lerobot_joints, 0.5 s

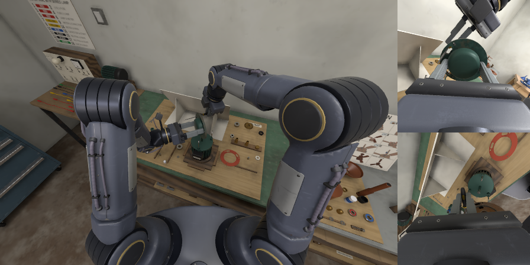R joints -43 33 -26 86 -4 53 90, 533 -45 327, 27 12 -96, -90 -33 -29, 11. L joints -29 45 -41 121 110 89 -135, 460 7 309, 35 -94 -1, -86 -33 39, 75. Torso joints 565. Base. Head 0 52. Camera 49 1 793, 62 0 -79, 0 -100 0
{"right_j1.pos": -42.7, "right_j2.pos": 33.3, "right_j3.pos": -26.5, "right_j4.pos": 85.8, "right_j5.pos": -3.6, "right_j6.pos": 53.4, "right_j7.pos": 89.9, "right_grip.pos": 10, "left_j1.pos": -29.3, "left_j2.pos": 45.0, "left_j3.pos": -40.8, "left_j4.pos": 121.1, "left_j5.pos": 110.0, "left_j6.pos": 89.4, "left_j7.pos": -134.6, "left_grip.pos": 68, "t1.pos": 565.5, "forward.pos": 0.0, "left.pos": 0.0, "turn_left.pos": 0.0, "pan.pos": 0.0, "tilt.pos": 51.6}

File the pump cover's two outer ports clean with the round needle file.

{"right_j1.pos": -39.3, "right_j2.pos": 32.6, "right_j3.pos": -26.3, "right_j4.pos": 85.2, "right_j5.pos": -3.0, "right_j6.pos": 53.6, "right_j7.pos": 86.5, "right_grip.pos": 0, "left_j1.pos": -29.3, "left_j2.pos": 45.1, "left_j3.pos": -40.7, "left_j4.pos": 120.9, "left_j5.pos": 109.9, "left_j6.pos": 89.6, "left_j7.pos": -134.5, "left_grip.pos": 59, "t1.pos": 565.6, "forward.pos": 0.0, "left.pos": 0.0, "turn_left.pos": 0.0, "pan.pos": 0.0, "tilt.pos": 51.6}
